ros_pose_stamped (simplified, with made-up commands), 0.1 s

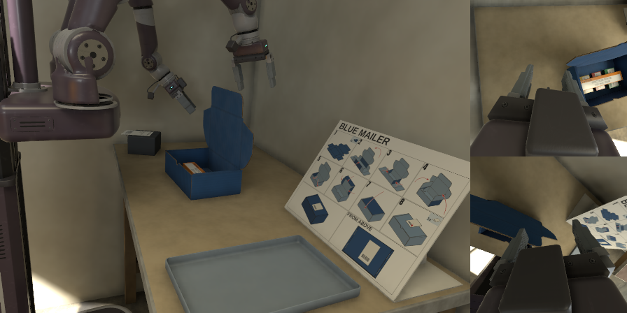R 545 -101 1140, 30 0 -95, 61 -77 20, 92. L 472 247 1006, 63 -25 -74, -37 -93 0, 60. Base. Camera -10 -1033 1235, 45 84 -29, 89 -45 8
right_pose: {position: {x: 0.5447, y: -0.1009, z: 1.1403}, orientation: {x: 0.928, y: 0.338, z: 0.145, w: 0.052}}
right_gripper: {position: 0.0916}
left_pose: {position: {x: 0.4718, y: 0.2473, z: 1.0059}, orientation: {x: 0.915, y: -0.178, z: 0.355, w: 0.069}}
left_gripper: {position: 0.0598}
base: {forward: 0.0000, left: 0.0000, turn_left: 0.000}

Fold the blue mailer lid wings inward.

right_pose: {position: {x: 0.5274, y: -0.1010, z: 1.1378}, orientation: {x: 0.928, y: 0.338, z: 0.145, w: 0.052}}
left_pose: {position: {x: 0.4715, y: 0.2473, z: 1.0060}, orientation: {x: 0.915, y: -0.178, z: 0.355, w: 0.069}}
